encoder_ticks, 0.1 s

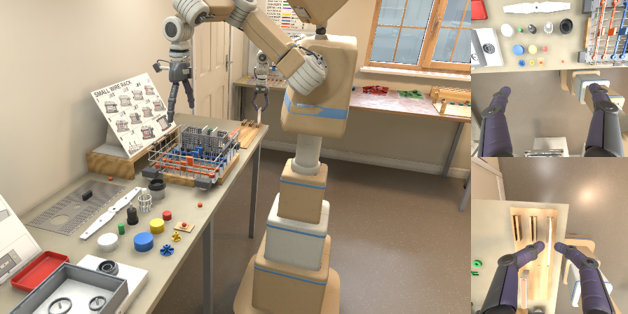R joints 89 68 -112 73 -67 6 -85, 346 -565 118, 0 0 -100, -100 -1 0, 15, tips 0 -16 146, 0 15 146. L joints 130 -12 103 94 84 38 -79, 370 421 397, 0 0 -100, 0 -100 0, 126, tips 0 75 146, 0 -74 147. Torso joints 646. Base. Camera -75 1329 725, 26 -87 -43, -95 -30 3
3059,2823,777,2879,1281,2117,1086,15,0,-16,146,0,15,146,3522,1908,3225,3113,3000,2480,1151,126,0,75,146,0,-74,147,646,0,0,2048

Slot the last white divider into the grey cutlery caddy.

3060,2824,777,2879,1281,2117,1086,9,0,-10,146,0,11,147,3522,1908,3225,3113,3000,2480,1152,126,0,75,146,0,-74,147,646,0,0,2048
